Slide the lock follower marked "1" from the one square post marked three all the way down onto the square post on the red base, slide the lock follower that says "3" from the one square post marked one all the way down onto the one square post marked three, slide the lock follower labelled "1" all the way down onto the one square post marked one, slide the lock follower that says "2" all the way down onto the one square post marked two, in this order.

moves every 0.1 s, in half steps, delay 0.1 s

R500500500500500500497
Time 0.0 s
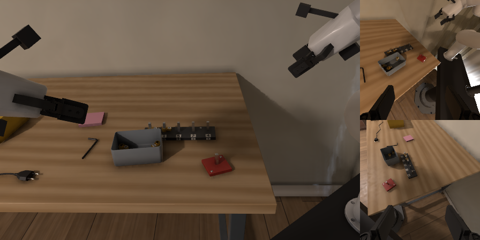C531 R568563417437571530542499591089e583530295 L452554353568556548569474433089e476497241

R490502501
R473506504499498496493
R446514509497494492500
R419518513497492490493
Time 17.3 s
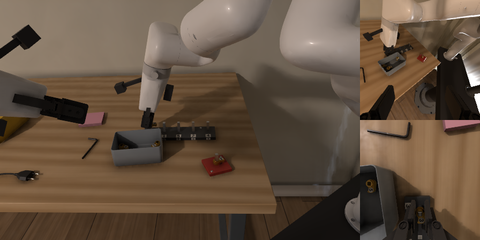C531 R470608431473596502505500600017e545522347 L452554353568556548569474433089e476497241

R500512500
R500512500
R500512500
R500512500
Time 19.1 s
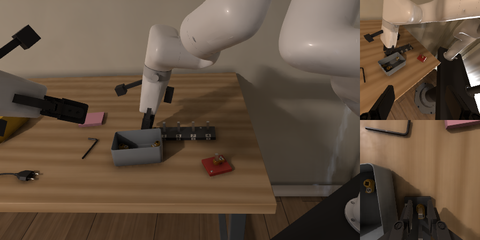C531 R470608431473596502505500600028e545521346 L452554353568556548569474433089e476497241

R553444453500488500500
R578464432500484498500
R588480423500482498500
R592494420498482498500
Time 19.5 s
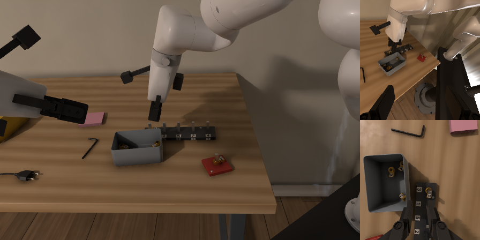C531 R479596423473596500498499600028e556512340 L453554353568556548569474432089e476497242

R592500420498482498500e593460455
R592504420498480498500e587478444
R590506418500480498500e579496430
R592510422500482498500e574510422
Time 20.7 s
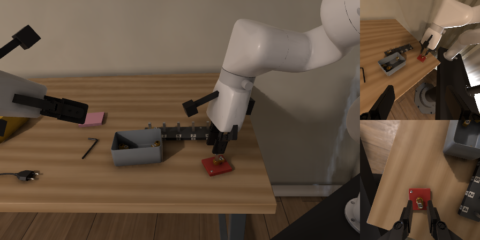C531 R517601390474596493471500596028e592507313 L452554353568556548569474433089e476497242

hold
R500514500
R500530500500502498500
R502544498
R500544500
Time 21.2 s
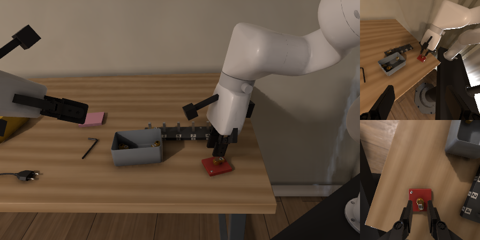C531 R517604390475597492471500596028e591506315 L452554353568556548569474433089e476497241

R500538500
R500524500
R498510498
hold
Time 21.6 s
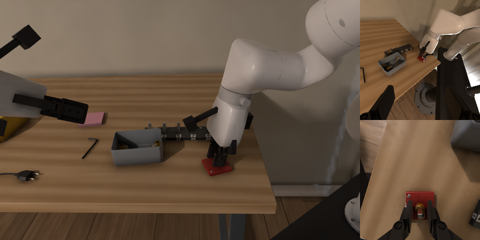C531 R517611389475597492472500596028e588504319 L452554353568556548569474433089e476497241

hold
hold
R500500502500500500472
Re497504495
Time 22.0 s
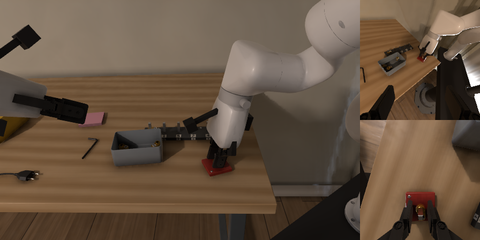C531 R517612389475597493472500596025e588504320 L452554353568556548569474433089e476497241

R500500500
hold
R500492500
R500480500
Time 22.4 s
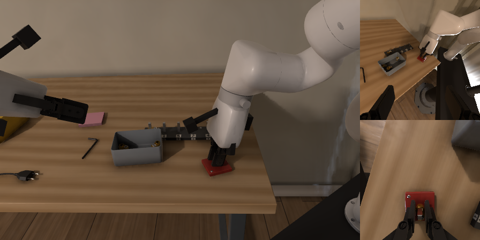C531 R517612390475597493472500596017e588504319 L452554353568556548569474433089e476497241

R500466500
R500460500
R495458505500502500500
R488458514500504500500
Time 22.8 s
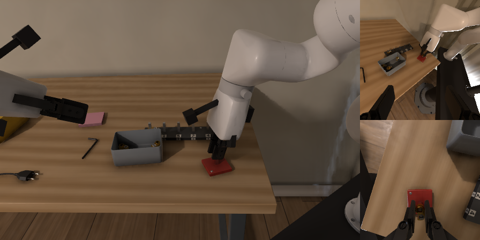C531 R517605390475597493472500596017e590506316 L452554353568556548569474432089e476497242

R468460538500508500500e473494518
R451472564498514500500e448482551
R434484582498518500500e436474578
R429492589500522500500e437478588
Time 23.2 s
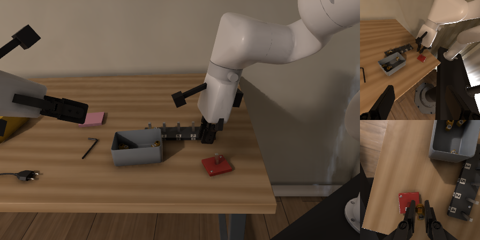C531 R508599401475597494481501598017e582503324 L453554353568556548569474433089e476497241

R425496590502522500500e435490586
R425498590502522502500e429506571
R425500590502522502500e421524558
R429506589504522503500e415538545
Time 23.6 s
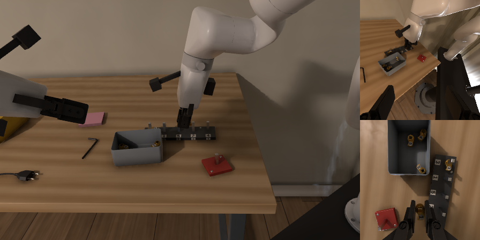C531 R493598419475597498496501600017e568504339 L453554353567556548569474433089e476497241

R441512572502518502500
R460518551502512502500
R478514529502508502500
R490510511
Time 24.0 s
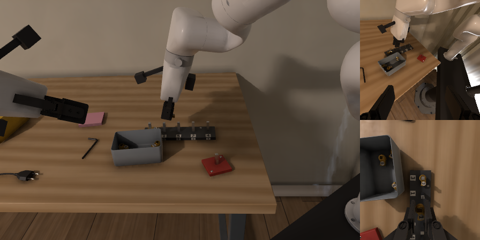C531 R485601430474597501505500600017e556511345 L452554353567556548569474433089e476497241

R495504505
hold
hold
R500500498
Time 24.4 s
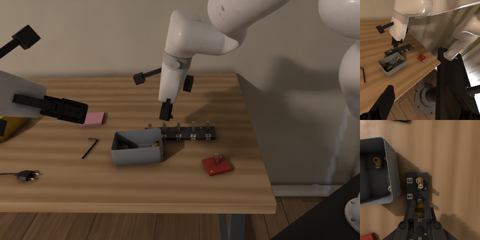C531 R484601431474597502506500600017e556511345 L452554353568556548569474433089e476497241

hold
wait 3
R498502500
R496506499500498500500
R492508499
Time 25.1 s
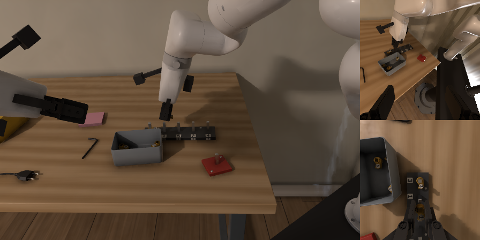C531 R484601430474597502506500600017e555511345 L453554353568556548569474433089e476497241

R492510501500498500500
R492508501
R496510501
R498510500
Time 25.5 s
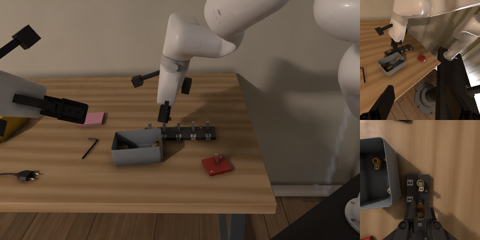C531 R482603430474597501504500600017e554513345 L452554353568556548569474433089e476497241

R500514500
R500512500
R500514498
R500512498
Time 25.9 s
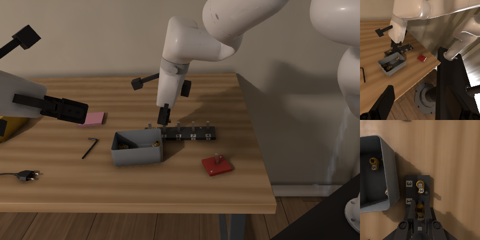C531 R482605431474597501504500600017e553513346 L452554353568556548569474433089e476497241

R500514498
R500514500
R500512500
R500512500
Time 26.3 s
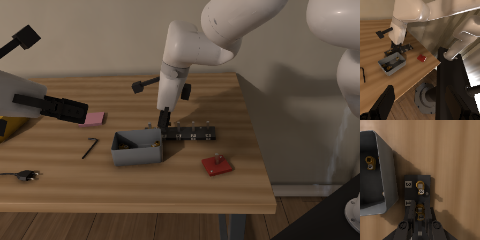C531 R482608431474597501504500600017e552514346 L452554353568556548569474433089e476497241

R500512498
R500512498
R500512498
R500512500
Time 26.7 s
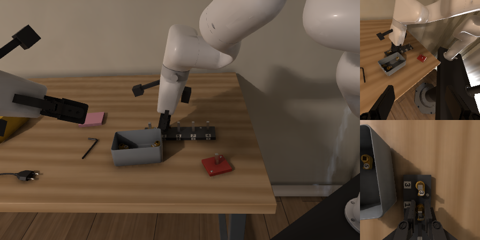C531 R482610431474597502504500600017e551515346 L452554353568556548569474433089e476497241

R500512500
R500508500
hold
R500504498
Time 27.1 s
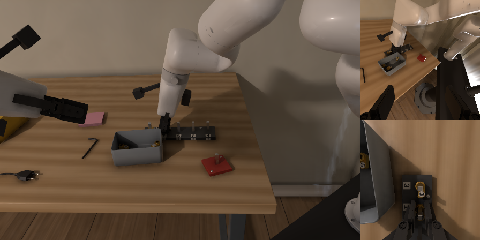C531 R482612431474597501504500600017e550516346 L452554353568556548569474433089e476497241

hold
hold
R500500500
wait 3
R500500500500500500511
hold
hold
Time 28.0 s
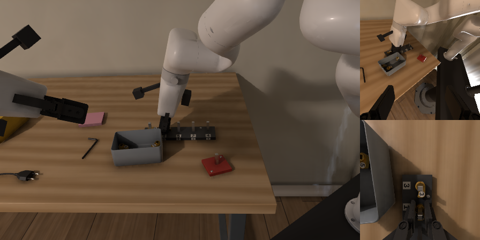C531 R482612431474597501504500600019e550516346 L452554353568556548569474433089e476497241

hold
R500492500
R500478500
R500456500
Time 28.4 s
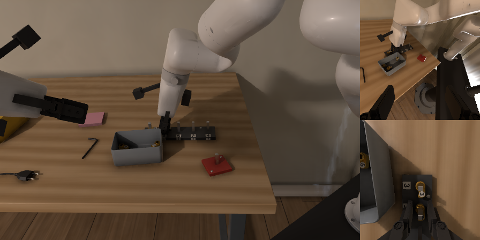C531 R482612430474597501504500600028e551515346 L452554353568556548569474433089e476497241

R502436500
R510420501
R530408504
R556406506 L501502504500500502495
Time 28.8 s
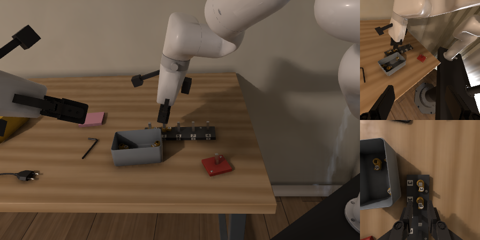C531 R483600430474596502504499600028e555511345 L452554353568556548569474432089e476497242

R583424510 L508508517497502506500
R604446511 L515520538494502511487
R615460512e561470482 L521532564491504519500
R616462510e546484472 L527540579490506525484
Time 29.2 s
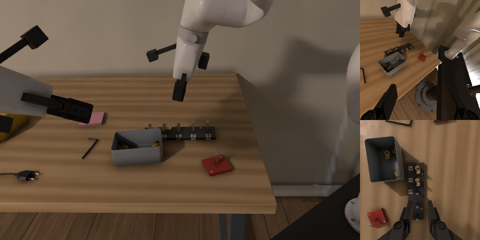C531 R498584432473596502504499600028e569502343 L454556356566559546569475432077e475497244

R616464510e529496464 L532546591488506529500
R616462510e519502464 L533550594488506531483
R614462510e512504469 L533550596487506533500
R616462510e508504475 L531552593487506533484
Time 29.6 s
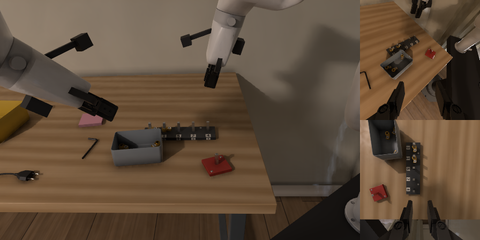C531 R520577435473596502504499600028e576501336 L459565373556574538570482431053e470493257

R614464510e504504482 L531554593489506533500
R604466509e503502490 L530560591489506533486
R578474507e502500498 L530566585488506531500
R552482505e500498502 L525572578488506531491
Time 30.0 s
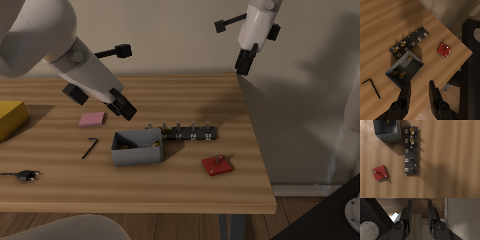C531 R542569437473596502504499600028e578502331 L465576391540587528569491428029e464493275

R524492501 L521580568490506529500
R510496501 L517578551492506525500
L508560529495502520500
L502538512496500512500
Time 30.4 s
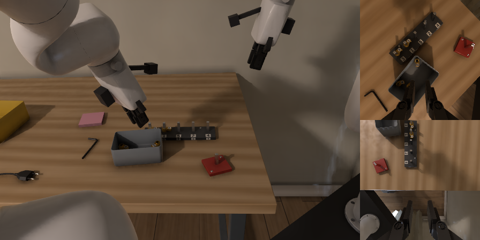C531 R549567437474596502504499600028e578502330 L470592406523596518566498425020e460499295

L497518504
L498512502
hold
hold
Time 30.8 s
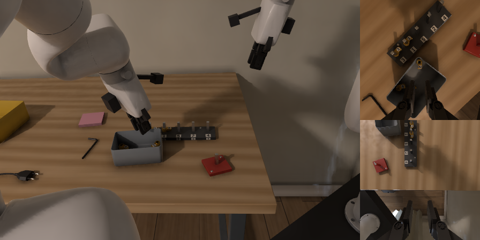C531 R549567437474597501504500600028e578502331 L470596407520597517567500426020e460500297

hold
L500502500
hold
hold
hold
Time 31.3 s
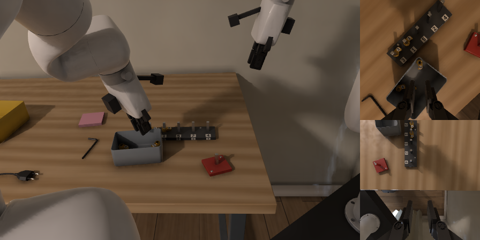C531 R549567437474597501504500600028e578502331 L470596407519597517567500426020e460500297

L502508500497502504500
L502518502495502509500
L506538503492502511500
L505552505493500509500
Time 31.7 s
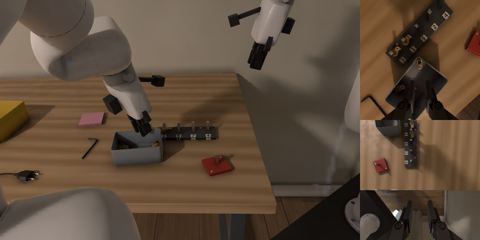C531 R549567437474597501504500600028e578502331 L470599407516598514566500425020e461502300

L504562503
L503560505
L507548507
L511538510
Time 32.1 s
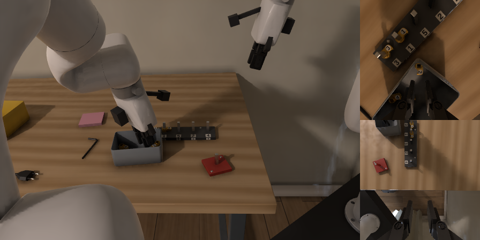C531 R549567437474597502504500600028e578502331 L471610408513598512566500425020e460505306

L509520507
hold
hold
hold
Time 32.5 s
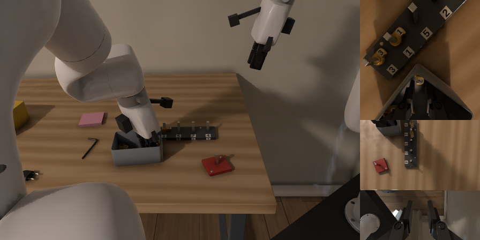C531 R549567437474597501504500600028e578502331 L472614409513598512566500425020e460506308

L500502500500500500490
hold
hold
L500502500500500500494
hold
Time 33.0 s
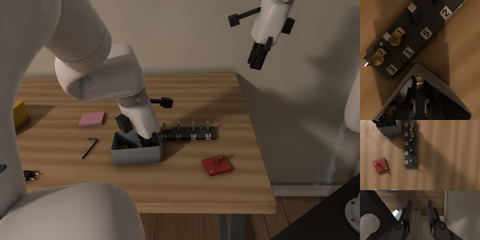C531 R549567437474597501504500600028e578502331 L472614409513598512566500425013e460506308

hold
L500500500500498500500
L500496498500492500500
L499494496500484500500
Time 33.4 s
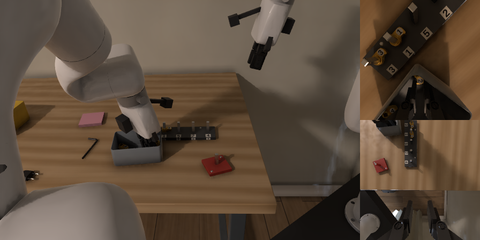C531 R549567437474597501504500600028e578502331 L472614409513598512567500426012e460506308

L499492496500474500500
L497496493500468500500
L497498493500464500500
L497498493500464500500
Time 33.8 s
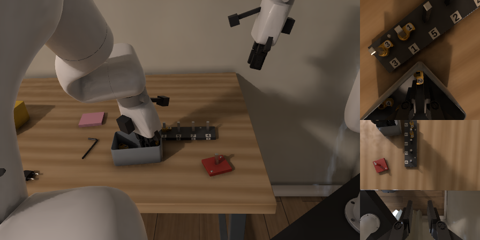C531 R549567437474597501504500600028e578502331 L472613408511598514579500439012e462505306

L499498494500464502500
L495500491500464502500
L497500492500464500500
L497500493500464500500
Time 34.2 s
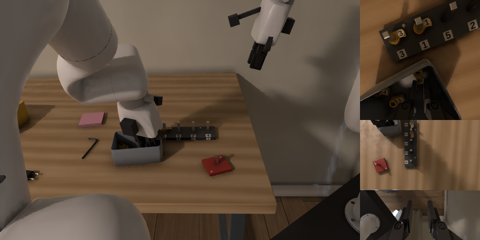C531 R549567437474597501504500600028e578502331 L471613406507599516592500461012e464504304

L497500492500464500500
L497502492500464500500
L495502491502466500500
L499502496500472500500
